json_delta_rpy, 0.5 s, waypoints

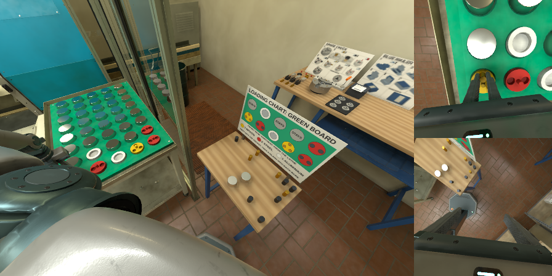R 333 -359 485, 0 0 -100, 0 -100 0, 128. L 134 830 55, 1 0 -100, 93 -37 1, 19. Base. Head 25 50. Camera 122 34 763, 58 27 -77, 42 -91 0

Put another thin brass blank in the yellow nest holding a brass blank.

{"right": {"position": {"x": 0.0, "y": -0.1, "z": -0.1}}, "left": {"position": {"x": 0.1, "y": 0.0, "z": -2.1}, "rotation": {"roll": 0.3, "pitch": 0.2, "yaw": 0.0}, "grip": 0.26}, "base": {"forward": -0.2, "left": -0.2, "turn_left": 0.0}}
